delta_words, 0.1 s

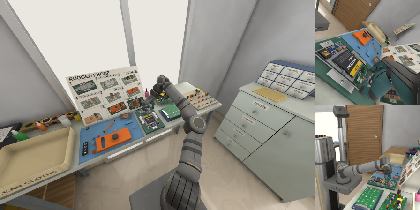R -60 480 534, 0 100 0, -93 0 -37, 5, tips 15 27 91, 15 53 92, 6 36 62. Base. Camera 1365, 0 63 78, 100 0 0

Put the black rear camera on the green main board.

R up 30 open 1t500500500i500500500m500500500 B500500500
